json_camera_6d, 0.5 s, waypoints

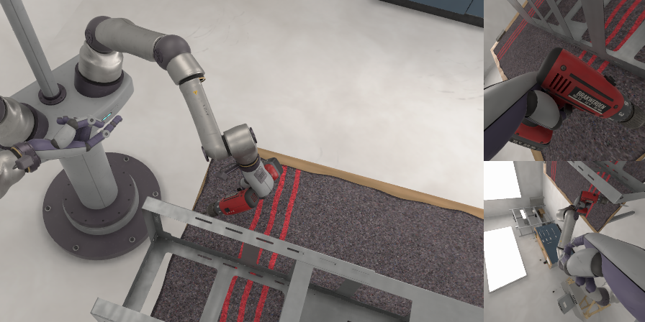R -328 -119 1032, 36 -92 15, 62 36 70, 0, tips 36 86 104, 29 124 133, 6 28 83, -11 24 77. L 18 98 1450, -29 31 91, -79 -61 -4, 0, tips 16 -48 134, 23 -55 138, 5 -49 135, -12 -52 132. Camera 1399, 6 -51 -86
{"right": {"position": [-0.328, -0.119, 1.032], "rotation": [0.695, 0.157, -0.702, 0.623, 0.357, 0.696], "gripper": 0.000, "thumb": [0.036, 0.086, 0.104], "index": [0.029, 0.124, 0.133], "middle": [0.006, 0.028, 0.083], "ring": [-0.011, 0.024, 0.077]}, "left": {"position": [0.018, 0.098, 1.450], "rotation": [-0.540, 0.729, -0.420, -0.791, -0.611, -0.043], "gripper": 0.000, "thumb": [0.016, -0.048, 0.134], "index": [0.023, -0.055, 0.138], "middle": [0.005, -0.049, 0.135], "ring": [-0.012, -0.052, 0.132]}}

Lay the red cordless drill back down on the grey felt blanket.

{"right": {"position": [-0.328, -0.119, 1.032], "rotation": [0.696, 0.155, -0.701, 0.622, 0.359, 0.696], "gripper": 0.000, "thumb": [0.035, 0.086, 0.104], "index": [0.029, 0.123, 0.133], "middle": [0.005, 0.028, 0.083], "ring": [-0.011, 0.024, 0.077]}, "left": {"position": [0.033, 0.131, 1.471], "rotation": [-0.465, 0.770, -0.437, -0.854, -0.521, -0.009], "gripper": 0.000, "thumb": [0.021, -0.077, 0.118], "index": [0.021, -0.030, 0.125], "middle": [0.005, -0.042, 0.131], "ring": [-0.012, -0.049, 0.131]}}
